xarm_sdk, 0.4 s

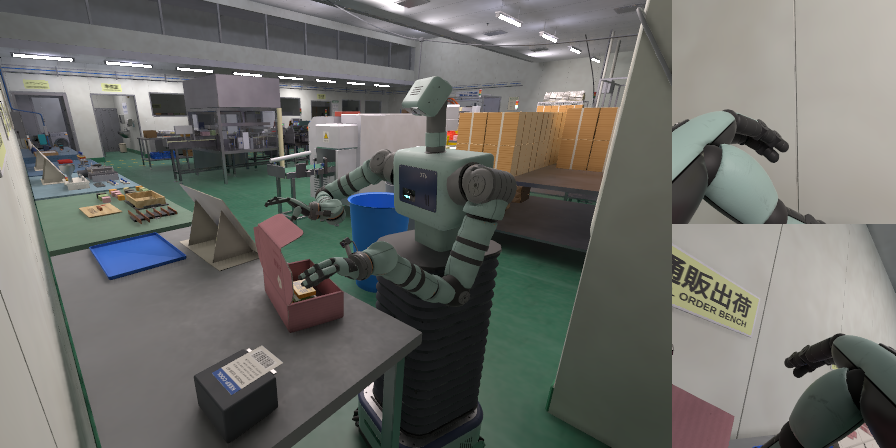R 512 -191 231, 91 12 -40, 40 -54 74, 81, tips 13 -12 102, 18 90 104, 3 91 105. L 584 254 215, 91 -17 -39, -39 -69 -61, 66, tips 13 0 104, 18 -79 105, 3 -78 105. Base. Camera 808 837 545, -43 -85 -31, -89 45 -1
right.set_servo_cartesian([511.8, -191.1, 231.1, 118.6, -32.4, 81.1])
right.set_gripper_position(850)
right.move_thumb(12.5, -12.2, 102.4)
right.move_index(17.7, 90.5, 103.7)
right.move_middle(3.4, 91.0, 104.5)
left.set_servo_cartesian([584.0, 254.2, 215.4, -122.2, -43.4, -77.2])
left.set_gripper_position(696)
left.move_thumb(12.6, 0.0, 104.2)
left.move_index(17.8, -78.7, 105.2)
left.move_middle(3.3, -78.5, 105.2)
base.move(0.0, 0.0, 0.0)

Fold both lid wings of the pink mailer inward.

right.set_servo_cartesian([577.7, -258.9, 215.1, 122.2, -43.1, 76.3])
right.move_thumb(12.7, -12.6, 102.2)
right.move_index(17.7, 90.5, 103.9)
right.move_middle(3.4, 90.7, 104.5)
left.set_servo_cartesian([584.7, 254.3, 214.8, -122.2, -43.5, -77.1])
left.set_gripper_position(698)
left.move_thumb(12.6, -0.1, 104.2)
left.move_index(17.8, -79.0, 105.1)
left.move_middle(3.3, -79.1, 105.1)
base.move(0.0, 0.1, 0.0)
